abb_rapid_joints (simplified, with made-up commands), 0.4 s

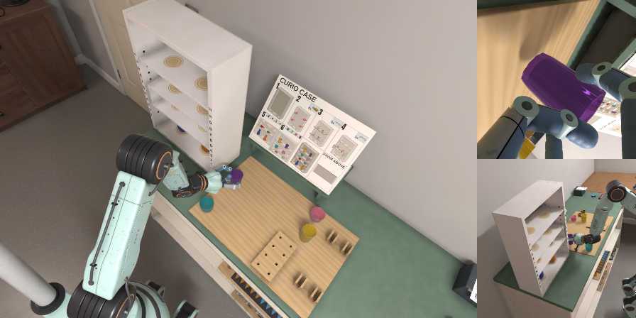R joints -8 36 121 50 -51 -13, 556 -70 67, 71 -50 -50, 41 -29 87, 46, tips 0 28 102, 30 13 147, -30 13 147. Torso joints 264. Base. Camera 6 -301 1071, 54 21 -82, 45 -89 7
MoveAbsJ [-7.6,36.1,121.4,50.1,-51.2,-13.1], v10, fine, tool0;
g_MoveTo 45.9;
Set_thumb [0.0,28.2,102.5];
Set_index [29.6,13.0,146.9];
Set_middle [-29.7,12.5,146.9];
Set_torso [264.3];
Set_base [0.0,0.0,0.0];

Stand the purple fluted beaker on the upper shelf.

MoveAbsJ [-12.1,23.8,127.0,58.0,-51.0,-22.1], v300, fine, tool0;
g_MoveTo 30.8;
Set_thumb [0.0,28.0,101.7];
Set_index [14.6,10.5,142.9];
Set_middle [-14.7,10.0,142.5];
Set_base [0.0,-0.1,0.0];
